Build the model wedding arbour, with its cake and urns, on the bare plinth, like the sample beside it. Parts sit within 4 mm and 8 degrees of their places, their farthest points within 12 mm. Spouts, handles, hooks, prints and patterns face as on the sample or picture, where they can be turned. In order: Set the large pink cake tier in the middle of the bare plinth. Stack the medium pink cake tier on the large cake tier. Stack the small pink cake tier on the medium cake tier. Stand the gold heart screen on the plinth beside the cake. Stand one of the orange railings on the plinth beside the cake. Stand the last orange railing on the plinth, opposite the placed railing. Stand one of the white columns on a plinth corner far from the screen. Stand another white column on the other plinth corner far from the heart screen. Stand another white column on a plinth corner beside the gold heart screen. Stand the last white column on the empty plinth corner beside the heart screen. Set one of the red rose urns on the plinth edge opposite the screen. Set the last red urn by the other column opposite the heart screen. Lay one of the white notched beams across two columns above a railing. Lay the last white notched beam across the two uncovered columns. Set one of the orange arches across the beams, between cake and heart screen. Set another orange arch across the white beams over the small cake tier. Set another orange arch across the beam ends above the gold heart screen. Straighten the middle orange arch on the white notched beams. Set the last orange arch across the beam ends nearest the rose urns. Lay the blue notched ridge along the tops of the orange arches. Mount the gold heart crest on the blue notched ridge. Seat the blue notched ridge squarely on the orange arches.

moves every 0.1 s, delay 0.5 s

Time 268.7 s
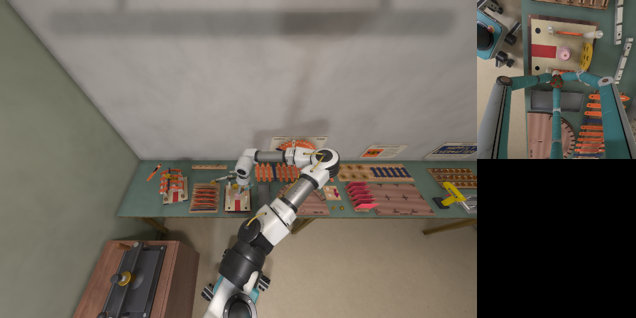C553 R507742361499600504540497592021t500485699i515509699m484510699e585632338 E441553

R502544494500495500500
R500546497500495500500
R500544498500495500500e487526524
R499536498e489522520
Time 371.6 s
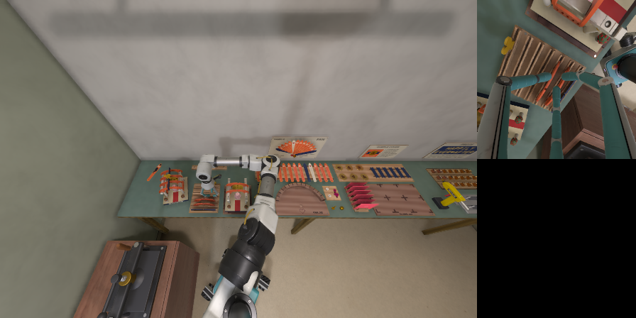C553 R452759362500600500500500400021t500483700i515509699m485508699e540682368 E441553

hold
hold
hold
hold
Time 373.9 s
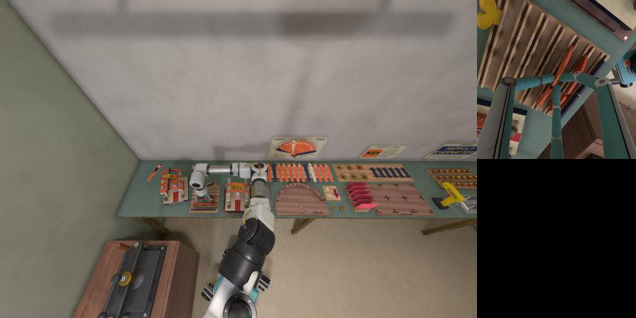C553 R441778362500600500500500400010t500490700i510506700m490506699e529695366 E441553

Rt500509497i491494496m509495497
Rt500516494i483489491m518490492
Rt500520492i477485488m522487489
Rm519487490
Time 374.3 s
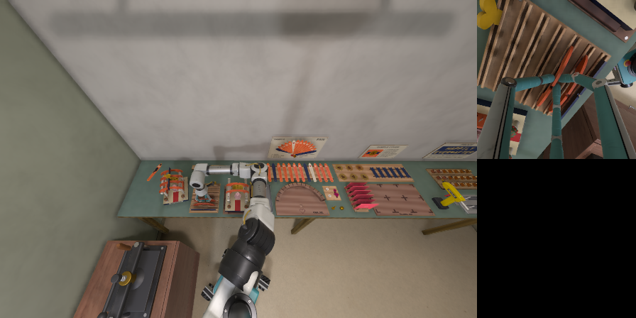C553 R441779362500600501500501400007t500489700i507505700m490506700e529695366 E441553

Ri480485489m518487491
Rm517487491
hold
R501497499
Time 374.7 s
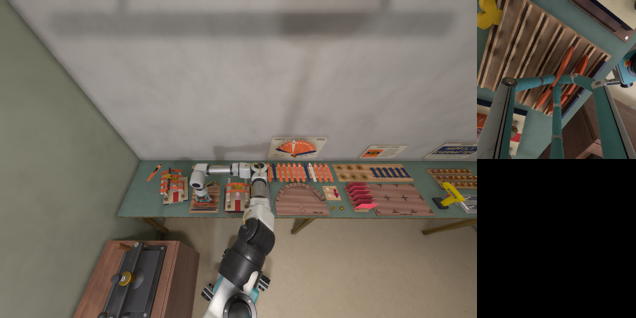C553 R441779362500600500500500400002t500492699i504504699m495505698e529695366 E441553

R501491499
R500483499i481484489m517486491
R500471498
R500461498
R500451499
R501444499
R503444500i482483490m516485491
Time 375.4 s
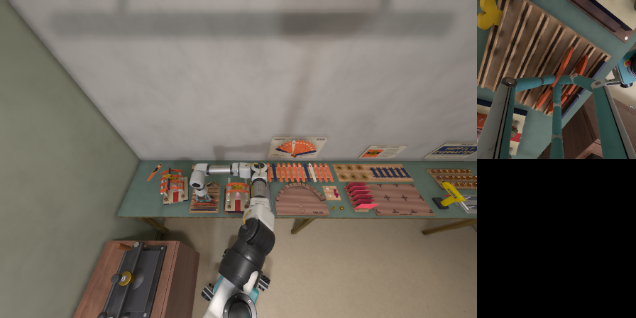C553 R441778362500600501500501400001t500492699i504504699m495504698e530695366 E441553

R506447501
R511453503
R515458505
R522463508
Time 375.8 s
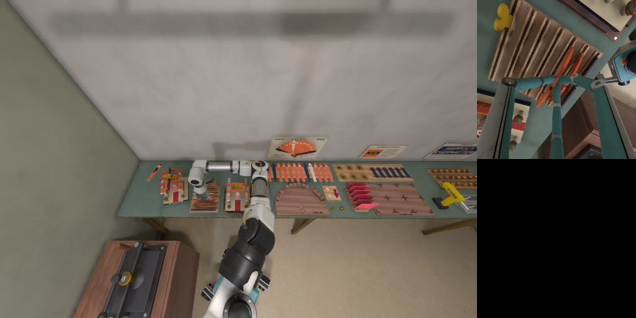C553 R441767362500600501500501400001t500492699i504504699m495504698e530691367 E441553

R528467511i483482490
R539472516
R548477520
R555483523
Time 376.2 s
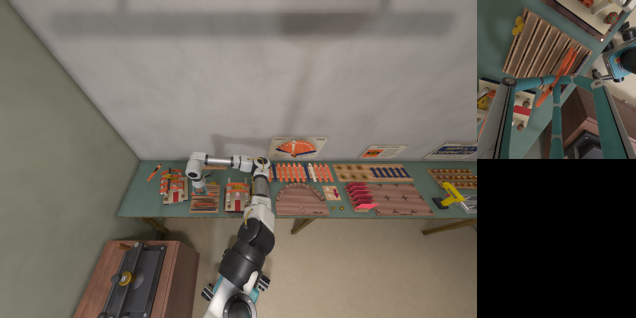C553 R443747363500600501500501400001t500491699i504504699m494504698e532684369 E441553

R559488525
R561490526i483482490m515485492
R562491526
R562493526501500499500e545442468
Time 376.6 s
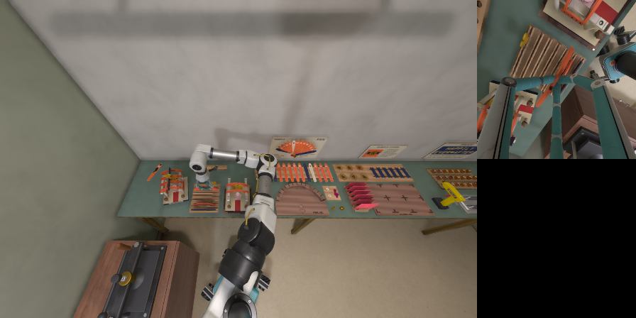C553 R451738367500600501500501400001t500491699i504503699m495503698e540677369 E441553

R561497526e539449467
R556504524e530462471
R549512521e524473476
R537519515i484482490m514485492
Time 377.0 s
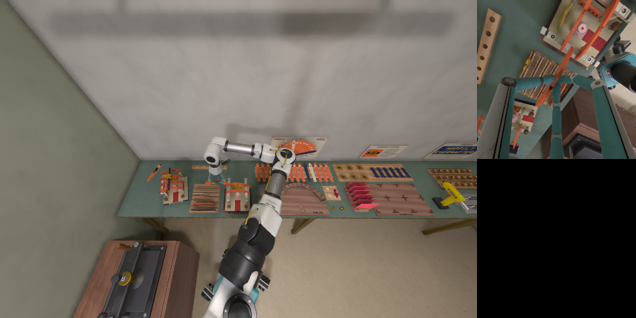C553 R470734375500600501501501400001t500491699i504503699m495503698e559660363 E441553

R525524510
R514524504501500500500
R506522501
R502513499
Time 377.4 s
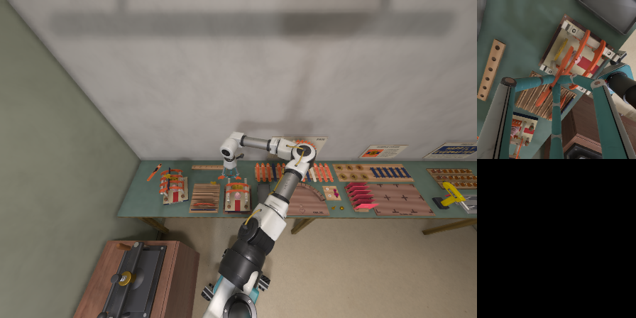C553 R490733385500600501501501400001t500491699i504503699m495503698e572642353 E441553

R500506498
Rt500520492i485482490m513485492
hold
hold
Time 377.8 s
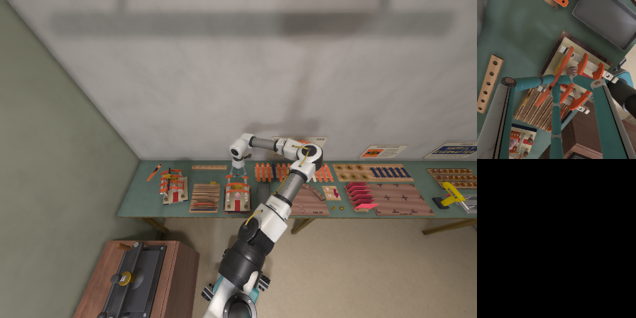C553 R500740389500600501501501400001t500491699i504503699m495503698e575638349 E441553

hold
hold
hold
R499499499i486482491m512485493
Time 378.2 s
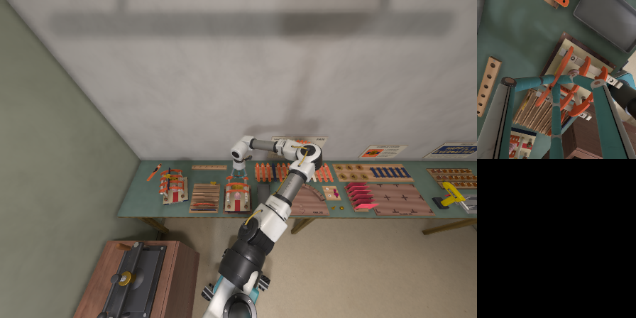C553 R501744389500600502501502400001t500491699i504503699m494503698e575639350 E441553

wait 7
Ri487481491m511485493
hold
hold
R500499498
R501500497500498500500
R501501497
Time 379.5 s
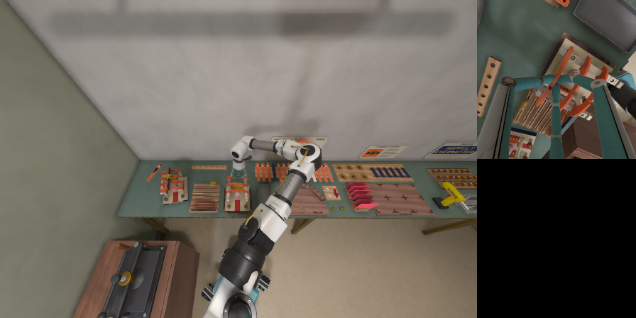C553 R501744390500600502501502400001t500490699i504503699m494502698e575639350 E441553

R501502497
R500503498
R500504498
R500504499
R500504499
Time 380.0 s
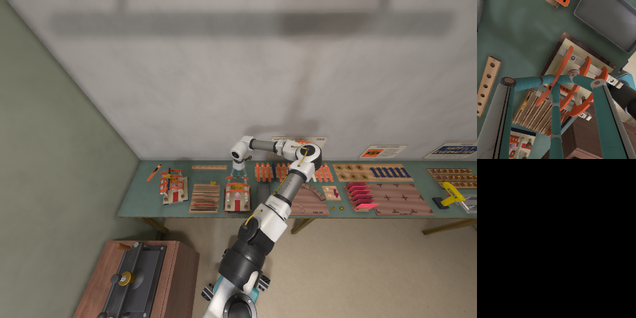C553 R501745389500600502502502400001t500490699i504502699m494502698e575639350 E441553

R500505499
R500505498i487482491m510485493
R500506498
R500506499
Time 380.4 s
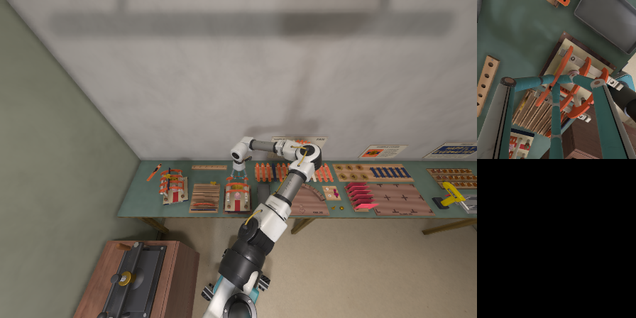C553 R501746389500600502502502400001t500490699i504502699m494502698e575639350 E441553

R500499499
hold
hold
hold
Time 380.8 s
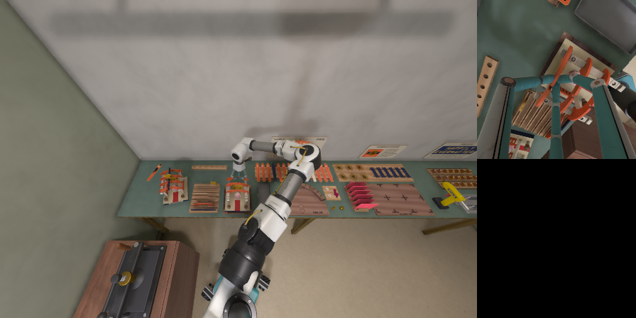C553 R501748389500600502502502400001t500490699i504502699m494502698e574639351 E441553

Rt500520492i478488489m520490490
hold
hold
R501500498
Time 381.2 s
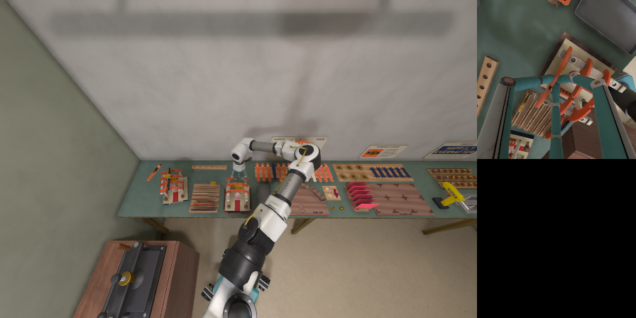C553 R501748389500600502502502400001t500490699i504502699m494502698e574640351 E441553

R501502498
R501504498
R501505498
R502505498
R502506498
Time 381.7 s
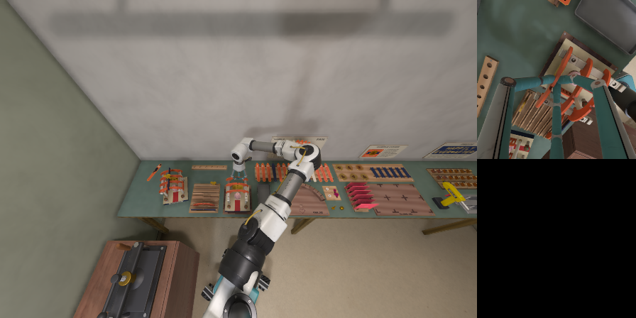C553 R501748389500600502502502400000t500491698i504503699m495504698e574639351 E441553

R502506498
hold
hold
Rt500521492i475483486m523485488
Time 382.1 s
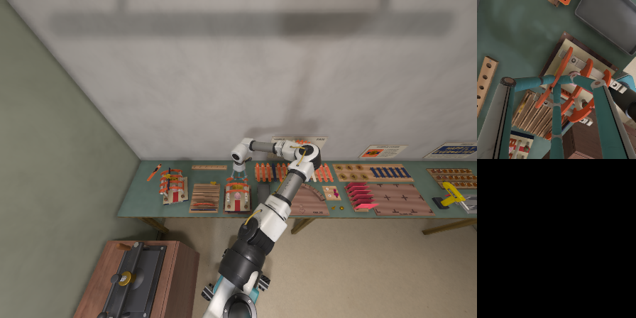C553 R501749389500600502502502400000t500491698i504504699m495504698e574640351 E441553

R501505498t500525490i470480482m528482484
Rm529482483
R500506498t500526489i470480481
hold
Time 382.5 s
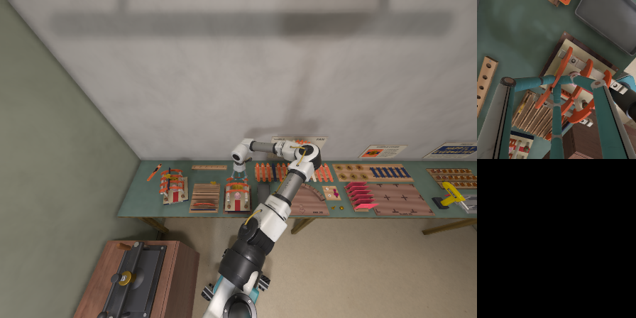C553 R501749390500600502502502400000t500492698i503504699m495504698e574640351 E441553

R500506498
hold
hold
hold
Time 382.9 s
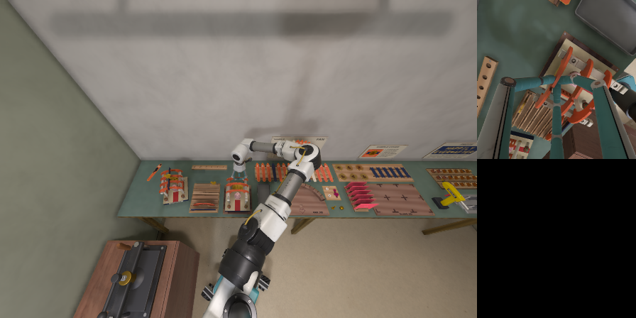C553 R501750390500600502502502400000t500492698i503504698m496504697e574640352 E441553

R501506499
R501507499
hold
hold
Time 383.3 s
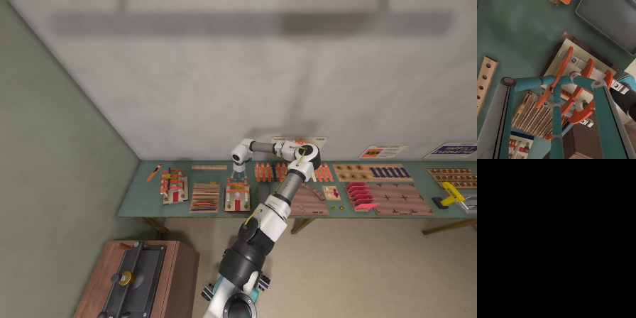C553 R501750390500600502502502400000t500492698i503504698m496504697e574640352 E441553

R502506498
R503506498
R504505498
R505504499
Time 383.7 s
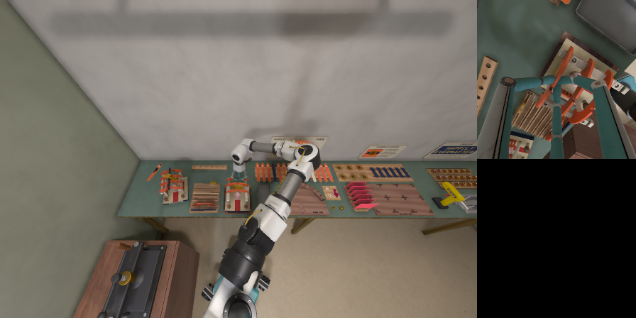C553 R501750390500600502502502400000t500492698i503504698m496504697e574640352 E441553

hold
hold
hold
R501503498500500500500t500524490i472480483m528484485
R500501498t500517494i480485489m520488490
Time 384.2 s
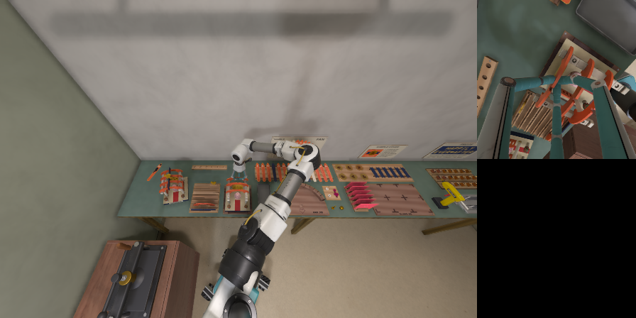C553 R501750390500600502502502400000t500492698i503504698m495504697e574640352 E441553

R500500498t500506498i493495497m507496497
R500499498t500499500i500501500m499500500
Ri501501500m499500500
Rt500499500m499500500
Rt500498500i501500500m499501500
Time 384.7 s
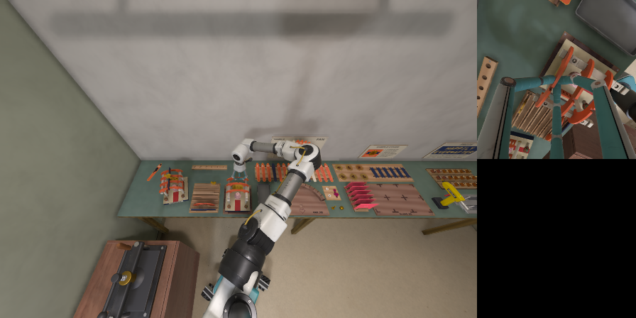C553 R502750390499600502503502400000t500492698i503504698m495504697e574640352 E441553

Rt500495500i506502500m496502500
Rt500493500i510504500m493503501
R500499499t500496501i509503501
Rt500499501i504501501
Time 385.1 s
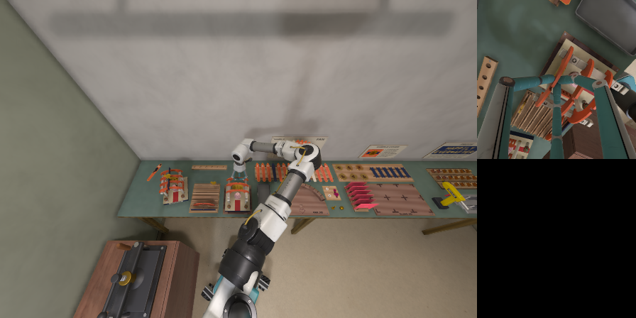C553 R501750390500600502503502400005t500489698i505505699m493505698e574639351 E441553

hold
R500494498m499500501
R500486498
R498477495
R495472489
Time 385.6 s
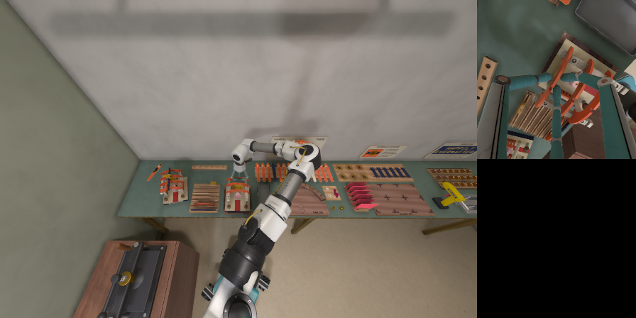C553 R501750389500600502503502400019t500483699i514509699m487508699e574639351 E441553

R489474480499500500500
R484481470498501500500
R483492469
R486503475
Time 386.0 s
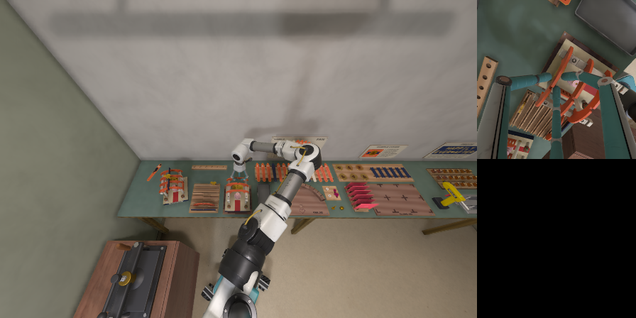C553 R501749389500600502502502400020t500483699i514508699m486508699e574639350 E441553

R492508485499501500500
R496506492
hold
hold
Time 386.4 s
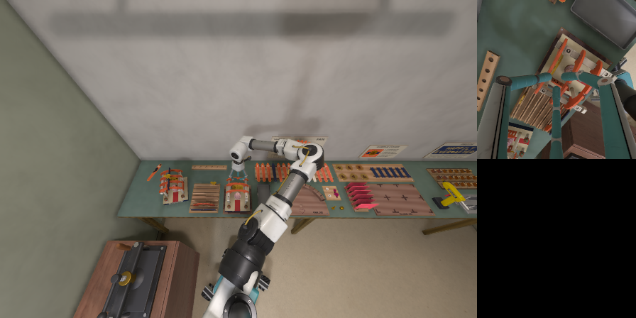C553 R498741384500600502502502400020t500483699i514508699m486508700e575636349 E441553

hold
hold
hold
hold
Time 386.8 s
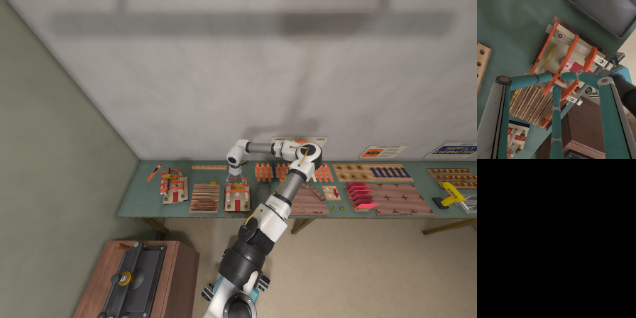C553 R495742378500600500501500400020t500483699i514508699m486508700e574638350 E441553

hold
R500504499
R500510499
R500514499
R500514498
R500509498
hold
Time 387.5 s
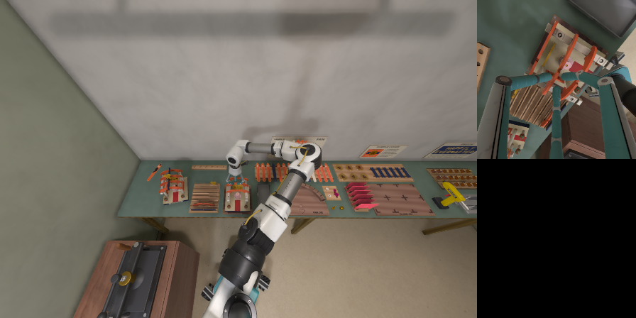C553 R495742378500600500501500400020t500483699i514508699m486508700e574638350 E441553

hold
Rt500502500i498499500m503499500
Rt500504500i496497500m505497500
Rt500504500i496497500
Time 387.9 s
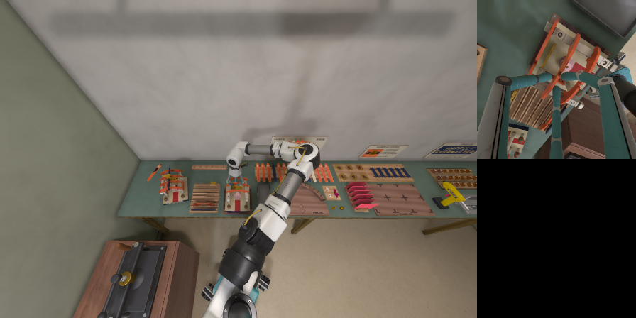C553 R495747378500600500501500400020t500483699i514508699m486508700e573639351 E441553

Rt500504500i496497500m505497500
Rt500504500i495498500m505497500
Rt500504500i495498500m505497500
Rt500499500i495497499m501499499
Rt500499500i495496500
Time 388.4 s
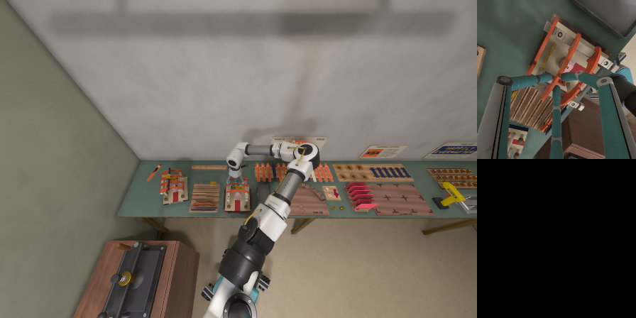C553 R495748378500600500501500400016t500485699i512507700m488507700e573639352 E441553

Rt500505499i495497498m507496498
Rt500513496i487492494m515491494
Rt500519493i479488489m522487490
Rt500519492i477486487m523486488
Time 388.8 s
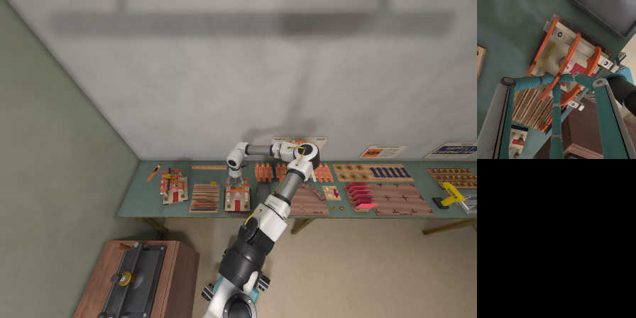C553 R495748378500600500501500400006t500489700i508505700m492505700e573639352 E441553

hold
Ri478486488
Rt500518493i479486489
hold
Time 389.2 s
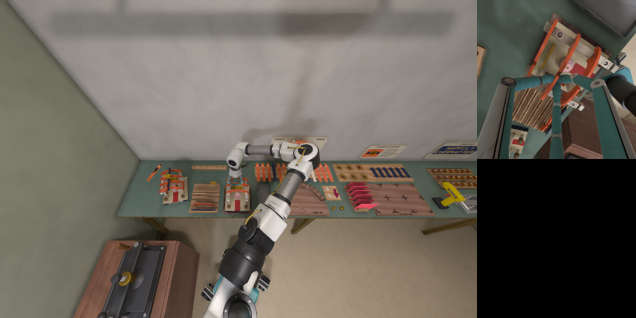C553 R495748378500600500501500400002t500490700i505503700m495503699e573639352 E441553

hold
R500499499500500499500t500522491i474484485m526483485
R499499499i473483485m527483485
R499500499500500498500t500523491
R498500499500500498500m528483485
R498500498500500498500
R498500498500500498500
R499500498501500497500
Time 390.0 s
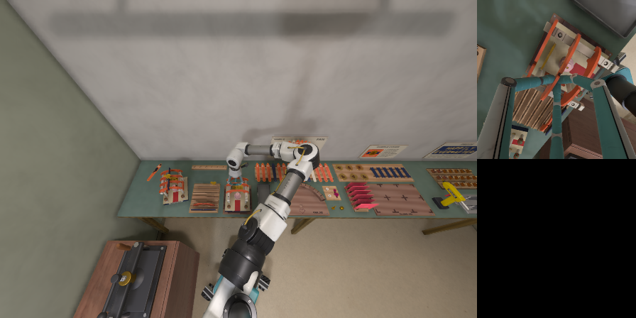C553 R495748378500600500501500400000t500491699i504503699m496503699e573639352 E441553

R498501498
R498501498500500498500
R498501499500500498500
R498501499500500498500t500523490m527483485
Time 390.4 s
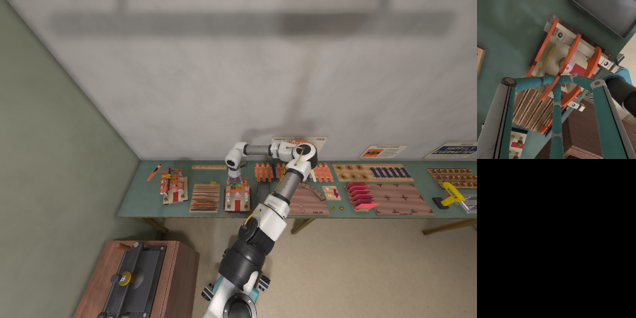C553 R495748378502600500501500400000t500491699i504503699m496503699e572641353 E441553

R498502499500500498500
R498502499500500498500
R498503499500500498500
R498503499500499498500
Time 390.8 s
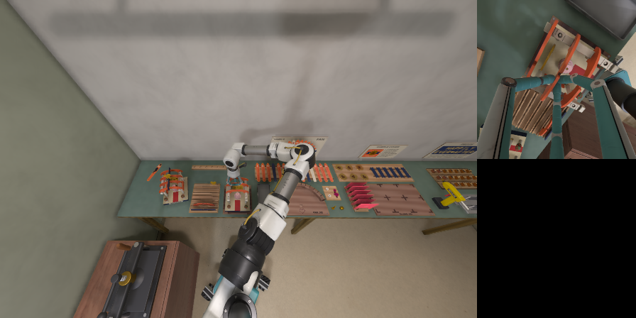C553 R494749378505600500501500400000t500491699i504503699m497503699e570643355 E441553

R497504499500499498500
R497505499500500498500
R498506498
R499508498
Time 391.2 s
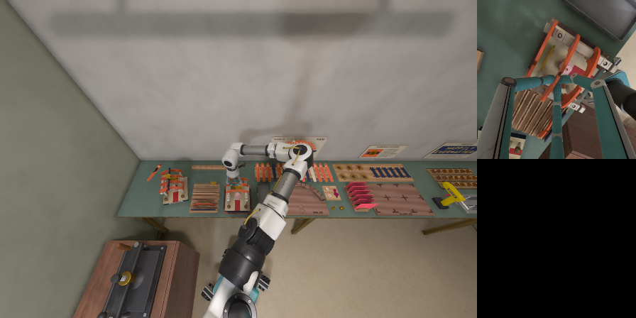C553 R494749378508600500501500400000t500492698i504503699m497504699e569644356 E441553

R499509499
R500506499
hold
hold
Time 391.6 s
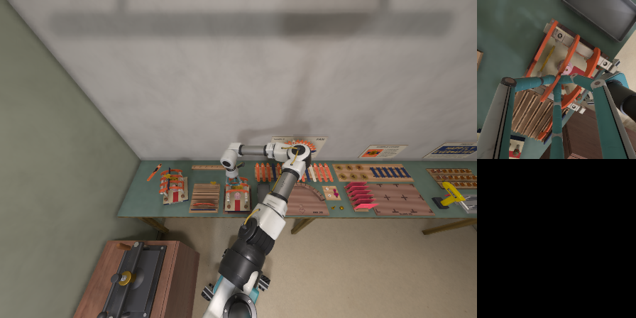C553 R494749378510599500501500400000t500492698i504504699m497504699e568647357 E441553

R501506499
R502507499
R503507499
R503506499t500522491
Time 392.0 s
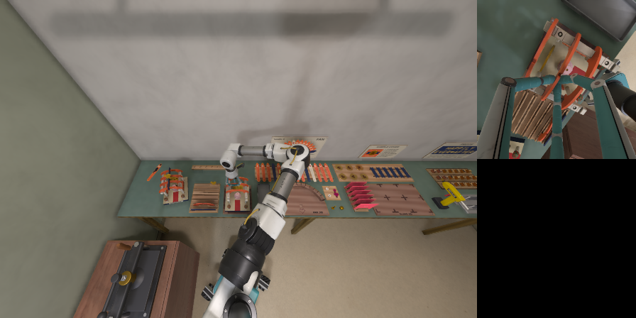C553 R494751379510599501501500400000t500492698i504504699m497504698e567647358 E441553

R502504499
R501502499t500517494i479487490m521487490
R501501499t500506498i493495497m507495497
R501500499t500499500i501500500m499500500
R501500499t500499500i501500500m499500500
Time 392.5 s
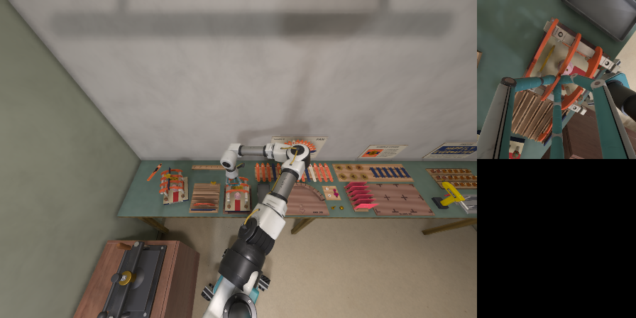C553 R494751379510600501501501400000t500492698i504504699m497504699e568647358 E441553

Rt500499500i501500500m499500500
Rt500498500i502501500m499501500
Rt500495500i506502500m495502500
Rt500494500i508503500m492503500
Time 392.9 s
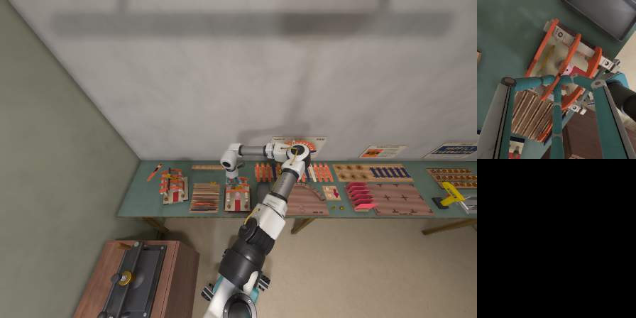C553 R494750379510599500501500400001t500491698i505504699m496504699e568647358 E441553

Rt500497500i506502500m493502500
Rt500500501m497501500
hold
R500497498i500499500m500499500
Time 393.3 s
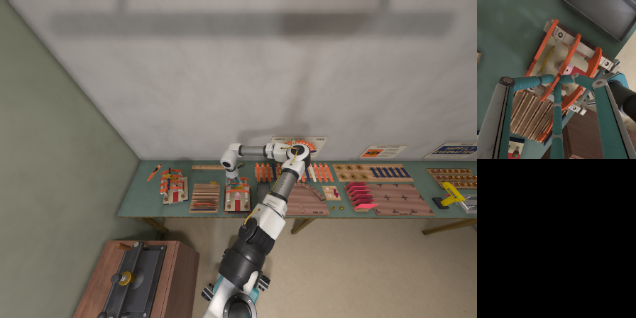C553 R494751378510599500501500400006t500488699i507506699m494506699e568647357 E441553

R500495497
R500490497
R500484497
R496480496t500498500i502501500m498501500
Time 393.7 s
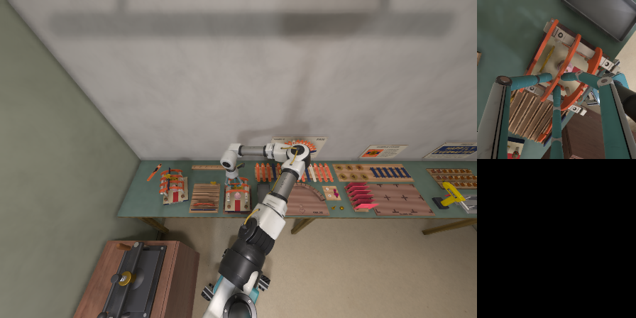C553 R494751378510599500501500400018t500485699i513508699m487508699e568647357 E441553

R490479494
R479485489500500501500i501501500
R464495483500500502500
R452505477500500502500
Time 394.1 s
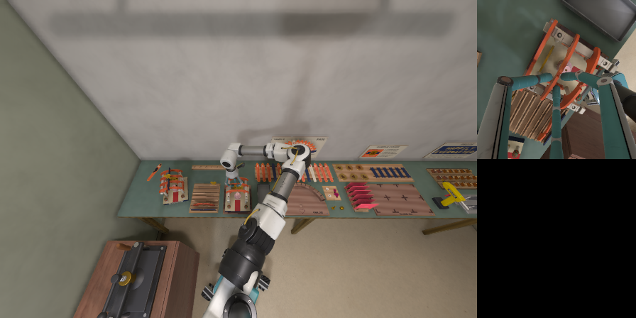C553 R494749377510599500501500400018t500485700i513507699m487507699e568646357 E441553

R444513473500500503500
R441517472500500503500
R440519471500500503500
R441521471500500503500e452552514
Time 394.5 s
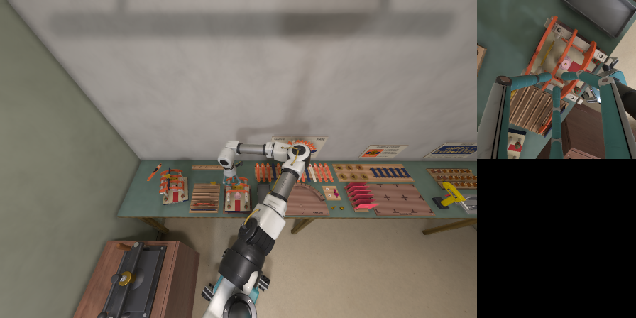C553 R490743376510600500501500400021t500483700i515508699m485508699e568647357 E441553

R441523472500500503500
R444526473500500503500
R450529475500500503500
R459533479501500503500
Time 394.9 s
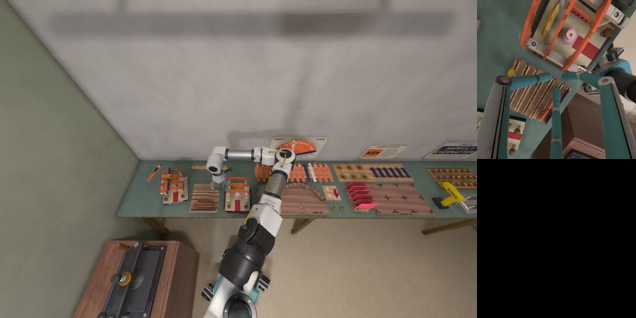C553 R469749366506600500501500400022t500483700i515509699m485508699e553668366 E441553

R470535485501500503500
R481533489
R489528494500500502500
R495519496
